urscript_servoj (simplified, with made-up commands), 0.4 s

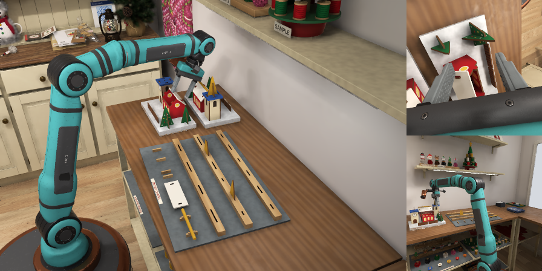R joints 0 12 85 9 109 -73, 683 30 173, -44 14 -89, -85 25 46, 61. Base. Camera -140 -1181 893, 51 66 -54, 78 -62 -2
servoj([0.0022, 0.2073, 1.4777, 0.1490, 1.9082, -1.2676])
rq_move(113)
set_base([0.000, 0.000, 0.0000])

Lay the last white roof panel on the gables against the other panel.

servoj([0.1302, 0.0589, 1.6565, 0.0656, 1.7792, -1.3916])
